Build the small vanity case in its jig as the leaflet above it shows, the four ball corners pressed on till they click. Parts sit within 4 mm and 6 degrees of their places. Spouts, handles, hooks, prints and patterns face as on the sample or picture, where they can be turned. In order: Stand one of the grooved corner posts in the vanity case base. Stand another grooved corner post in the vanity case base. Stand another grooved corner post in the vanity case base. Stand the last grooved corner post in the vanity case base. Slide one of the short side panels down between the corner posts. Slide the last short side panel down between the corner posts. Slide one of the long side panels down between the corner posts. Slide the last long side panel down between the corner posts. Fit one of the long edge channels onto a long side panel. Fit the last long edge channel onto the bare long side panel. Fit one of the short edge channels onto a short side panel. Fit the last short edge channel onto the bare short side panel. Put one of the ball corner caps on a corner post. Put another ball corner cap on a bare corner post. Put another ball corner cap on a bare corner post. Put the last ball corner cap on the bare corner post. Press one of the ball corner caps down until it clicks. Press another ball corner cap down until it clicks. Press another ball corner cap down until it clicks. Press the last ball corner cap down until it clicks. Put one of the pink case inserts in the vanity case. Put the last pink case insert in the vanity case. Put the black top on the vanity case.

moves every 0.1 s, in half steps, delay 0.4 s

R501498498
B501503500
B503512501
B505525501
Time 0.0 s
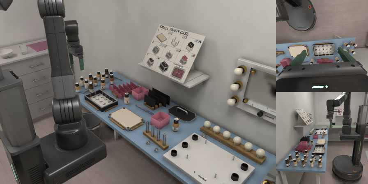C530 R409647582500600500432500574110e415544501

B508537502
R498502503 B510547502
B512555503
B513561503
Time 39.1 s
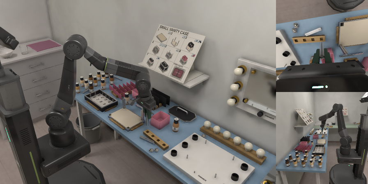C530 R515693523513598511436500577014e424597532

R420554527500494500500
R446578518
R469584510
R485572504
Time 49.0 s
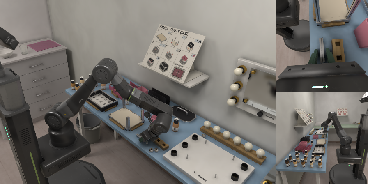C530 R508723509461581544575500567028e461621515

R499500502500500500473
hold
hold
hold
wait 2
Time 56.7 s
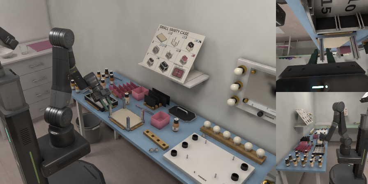C530 R457710563555559440573501568028e400596562

R500444500
R506438502
R533440516
R564450527500500500500
R586468538502500501500
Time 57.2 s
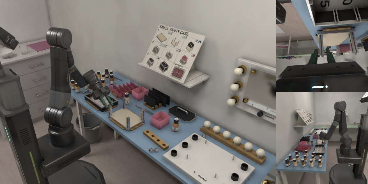C530 R457706564554559440573501568028e398595558

R594482544505500503500
R599494547505500503500
R600498545504500501500
R600504545504498501500
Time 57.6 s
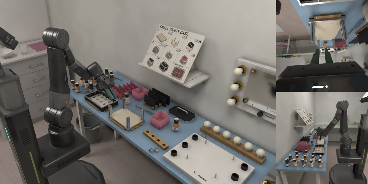C530 R464694567554560441573501568018e397593550

R600508543505498503500
R600516538
R601520534503500502500
R595528527
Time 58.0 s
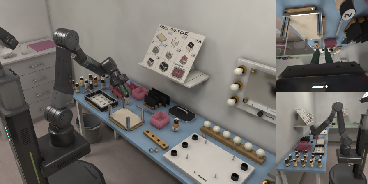C530 R487691577552563442574500568018e407596559

R587532519
R564530510501498498500
R541522504
R517510500
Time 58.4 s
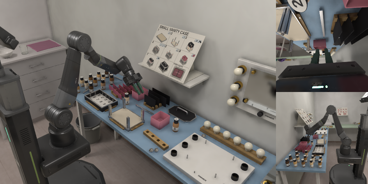C530 R509694585550566444574501567018e421603569

R506504499
hold
hold
hold
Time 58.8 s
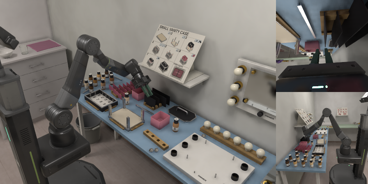C530 R521700587551566444573500568018e431610574

hold
hold
R496498499
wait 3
R507504500500502500500
R515506503500504500500
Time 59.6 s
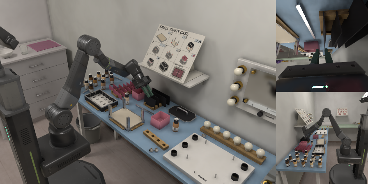C530 R521700587551566445573500568018e432610574

R517508504500504500500
R510508502
R506518499
R501528498
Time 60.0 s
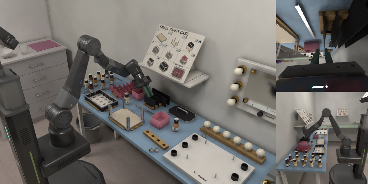C530 R522701587551566444574500567018e432610575

R500532500
R499528502
R498516499
R498506499
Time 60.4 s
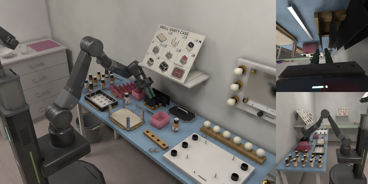C530 R525704588550566443575500566018e435613577

hold
hold
R498498499500502500482
hold
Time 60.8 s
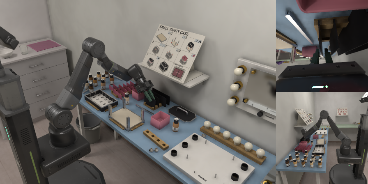C530 R525709588550566443575500566018e437615578

hold
hold
hold
hold
hold
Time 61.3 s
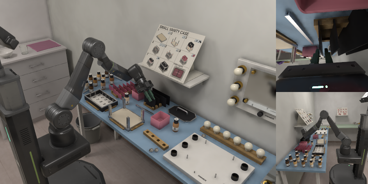C530 R525709588549566443575500566018e437615579

hold
R498480499
R497462498
R482456495
R462458488
R437454478
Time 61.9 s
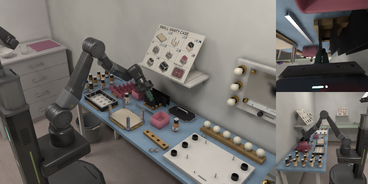C530 R525709588549566443575500566002e437615579

R422448468
R423440456
R429434448500500500500
R428434445
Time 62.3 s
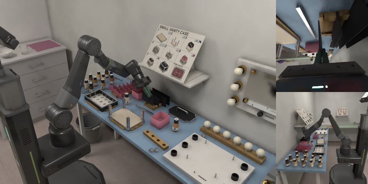C530 R519700586550566443575500566002e432611575

R428440452500498500500
R447460471500478500500
R468480490499458502500
R478490500499446502500
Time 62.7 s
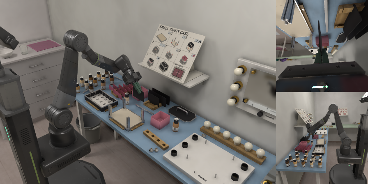C530 R503687577550566444575500566002e418600563

R481492503500442500500
R478494507501442498500
R477498508500442500500
R474500509500440500500
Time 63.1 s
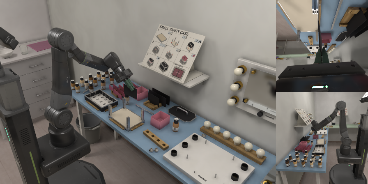C530 R494680572560566455560500580002e403594549

R473500511502440501500
R472500512502442501500
R475502512500444500500
R478504511500448500500
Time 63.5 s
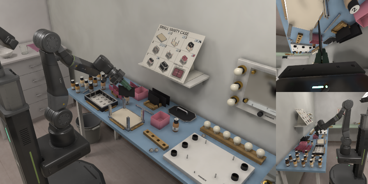C530 R489679573574565484520501598002e391591535

R480504511500452503500
R486502510500458500500
R490500508500466500500
R491500503498472499500
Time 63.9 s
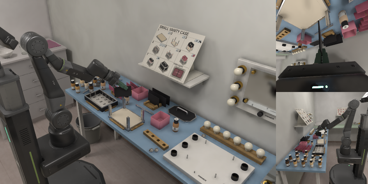C530 R483680576574565516478501598002e379592524

R489504505497474500500
R489504505499474502500
R483506507499474502500
R474510506500474500500
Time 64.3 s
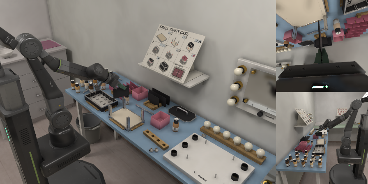C530 R480680577566565537452500587002e374593521

R471518504500482500500
R474526502
R486522500
hold
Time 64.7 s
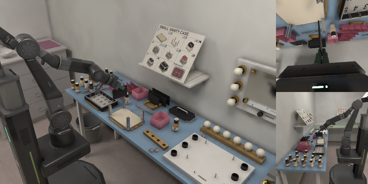C530 R478681578559566547438500578002e371593520

hold
R500500500
hold
hold
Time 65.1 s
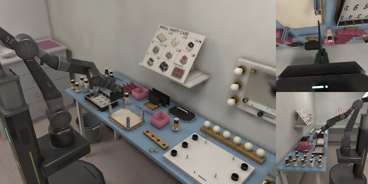C530 R473685578556565551432500573002e370593520

hold
R502500501
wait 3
R495498497506500495500
R493494493510500490500
R490492490511500488500
R491492492510500490500
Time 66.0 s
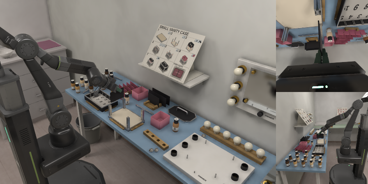C530 R473685578556566551432500573002e370593520

R496500495507500493500
R500510500
R502516501
R500514500
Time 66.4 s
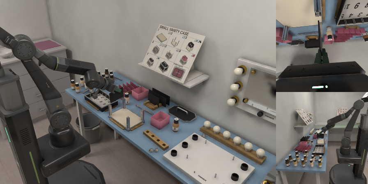C530 R472684577559559555432500573002e367594519

R498510499
R497506498499500502500
R498510499494500508500
R502512504490500510500
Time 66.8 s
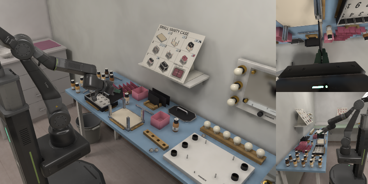C530 R472686576561555556432500574002e366594521

R507510507490500510500
R507508505493500507500
R505510503494500505500
R504512505495500504500
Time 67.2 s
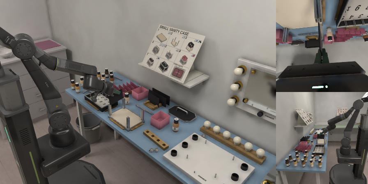C530 R471687576561556556432500574002e368593521

hold
hold
hold
R500514500
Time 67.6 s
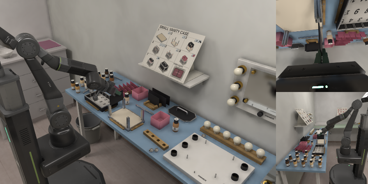C530 R472690577556564552432500573002e372593522

R502526501
R502534501
R502534501
R502534501
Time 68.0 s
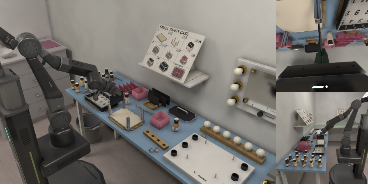C530 R473691578555565551432500573002e373593522

R502532501
R500532503
R500532503
R502528501
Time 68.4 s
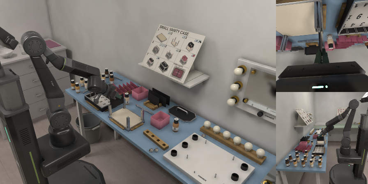C530 R473697578556565551432500573002e378592526

R502522501
R502512501
hold
hold
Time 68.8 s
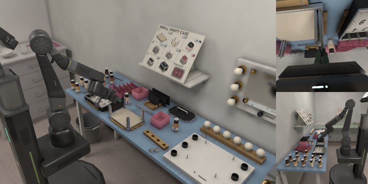C530 R473704578556565551432500573002e386591530

R500502503500500500516
hold
hold
hold
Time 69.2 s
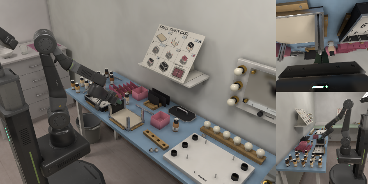C530 R473707578555566551432500573002e389591532

hold
hold
hold
hold
hold
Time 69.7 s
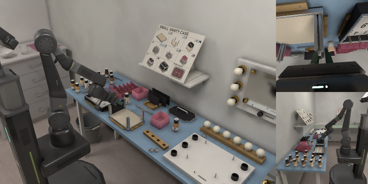C530 R473707578555566551432500574018e390591532

R498480499
R498460499
R499442502
R505436503
R516434511
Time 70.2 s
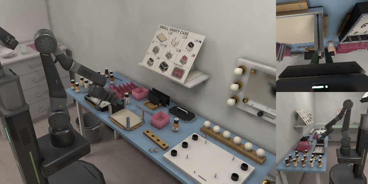C530 R473707578555566551432500573018e390591532

R531440522
R551442535
R565446543500502500500
R563456536500512500500
